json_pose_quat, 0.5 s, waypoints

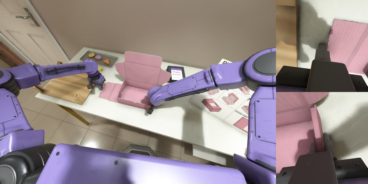R 480 -63 24, 48 -7 -87, -14 -99 0, 13. L 519 331 12, 0 1 -100, -13 -99 -1, 0. Base. Head 7 56. Camera 119 9 618, 55 7 -83, 12 -99 0
{"right": {"position": [0.480, -0.063, 0.024], "rotation": [0.018, 0.966, -0.066, 0.250], "gripper": 0.013}, "left": {"position": [0.519, 0.331, 0.012], "rotation": [0.003, -0.998, 0.067, 0.000], "gripper": 0.000}, "base": [0.000, 0.000, 0.000], "head": [0.125, 0.984]}

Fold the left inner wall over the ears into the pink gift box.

{"right": {"position": [0.482, -0.063, 0.019], "rotation": [0.020, 0.964, -0.066, 0.257], "gripper": 0.006}, "left": {"position": [0.519, 0.324, 0.025], "rotation": [0.002, -0.998, 0.068, 0.001]}}
